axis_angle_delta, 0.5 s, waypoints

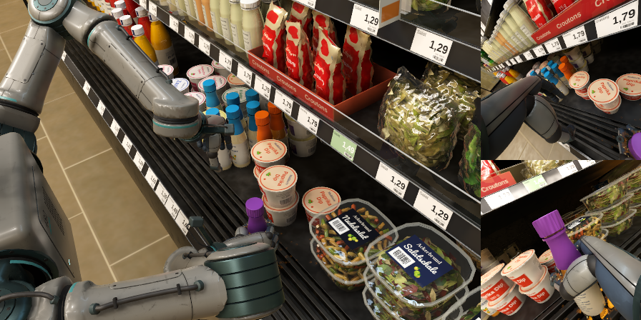R 506 48 367, 62 69 -37, 76 -64 9, 3, tips 20 31 119, 19 51 119, 3 46 121, -12 53 119, -29 63 108. L 462 145 519, 7 0 -100, -56 -83 -4, 58, tips 15 -11 122, 24 -84 123, 7 -84 123, -8 -32 78, -18 -32 70. Camera 269 -617 1151, 22 74 -64, 91 -40 -14

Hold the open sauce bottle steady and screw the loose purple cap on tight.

right position: 0.0 0.0 -0.3; rotation: -0.57 -0.04 -0.82 0.6; gripper: 0.0; thumb: 0.0 2.7 -1.0; index: 0.1 -1.2 -0.5; middle: 0.2 -0.6 -0.3; ring: 0.0 -0.3 -0.1; little: 0.1 -0.2 0.0
left position: -0.7 9.5 0.9; rotation: -0.65 -0.54 0.53 7.4; gripper: 5.8; thumb: 0.0 0.0 0.0; index: 0.0 0.0 0.0; middle: 0.0 0.0 0.0; ring: 0.0 0.0 0.0; little: 0.0 0.0 0.0
